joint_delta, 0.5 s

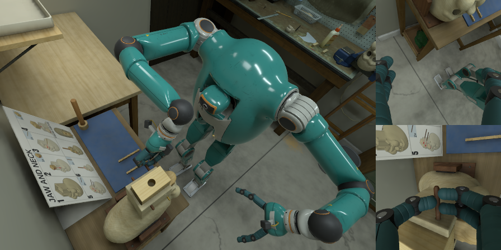R joints 98 28 -70 101 -117 94 90, 487 42 1001, 47 -1 -88, -88 -2 -47, 1, tips 0 -11 130, 12 8 131, -12 8 131. L joints -12 68 32 123 -76 81 -99, 317 361 966, 26 -53 -80, -54 -77 33, 126, tips 0 75 145, 12 -74 147, -12 -74 147. Torso joints 475. Base. Camera 639 260 1620, -49 -34 -80, -75 63 20

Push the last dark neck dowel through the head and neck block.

R505484499485499500501499t500508495i500494497m500493496 B500500500
